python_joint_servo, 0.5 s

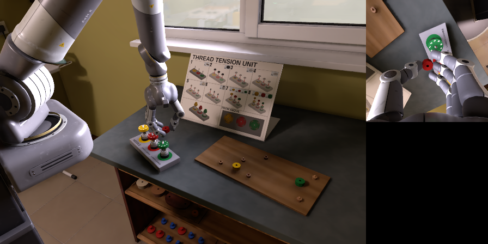R joints 44 42 53 130 -73 45 -105, 459 23 884, 0 -1 -100, -86 52 -1, 22, tips 0 -22 175, 30 16 177, 0 23 179, -30 16 177. Torso joints 801. Camera -31 -678 1406, 54 66 -51, 74 -67 -9
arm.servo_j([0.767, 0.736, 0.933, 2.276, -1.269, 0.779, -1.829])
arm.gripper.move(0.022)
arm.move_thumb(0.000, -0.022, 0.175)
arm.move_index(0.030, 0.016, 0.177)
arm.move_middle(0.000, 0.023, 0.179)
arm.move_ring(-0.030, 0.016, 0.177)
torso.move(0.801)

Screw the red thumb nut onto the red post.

arm.servo_j([0.689, 0.755, 0.984, 2.338, -1.345, 0.787, -2.184])
arm.gripper.move(0.007)
arm.move_thumb(0.000, -0.018, 0.174)
arm.move_index(0.030, 0.015, 0.177)
arm.move_middle(0.000, 0.014, 0.176)
